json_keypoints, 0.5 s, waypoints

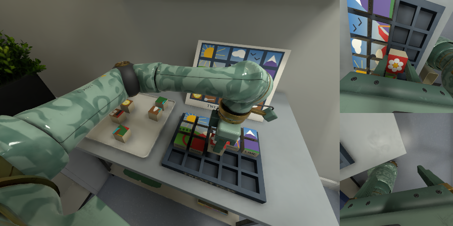R 350 -291 79, 0 0 -100, 0 -100 0, 110. L 464 23 96, 0 0 -100, -99 -17 0, 44. Base. Head 30 45. Camera 192 41 450, 61 35 -71, 50 -87 0
{"right": {"points": [350.0, -291.5, 199.1, 349.8, -226.4, 79.1, 349.9, -356.4, 79.1]}, "left": {"points": [464.4, 23.0, 216.0, 432.2, 17.7, 96.1, 495.8, 28.7, 95.9]}, "base": [0.0, 0.0, 0.000], "head": [0.525, 0.785]}

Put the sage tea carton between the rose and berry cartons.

{"right": {"points": [349.9, -291.3, 199.2, 349.8, -226.3, 79.2, 349.9, -356.3, 79.1]}, "left": {"points": [465.0, 21.1, 183.4, 435.2, 16.5, 63.5, 494.0, 26.2, 63.3]}}
